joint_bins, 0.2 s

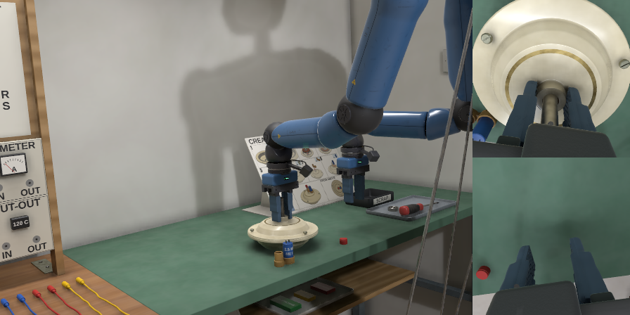R joints 1 -12 105 0 -93 18, 361 -220 96, 0 0 -100, -33 -94 0, 41. L joints -28 19 66 0 -85 9, 494 -1 83, 0 0 -100, -33 -95 0, 32. Torso joints 838. Base. Camera -133 1207 438, 53 -84 -14, -85 -53 -6

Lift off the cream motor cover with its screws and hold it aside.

128 128 128 128 128 128 111 128 128 131 128 125 128 0 128 128 128 128
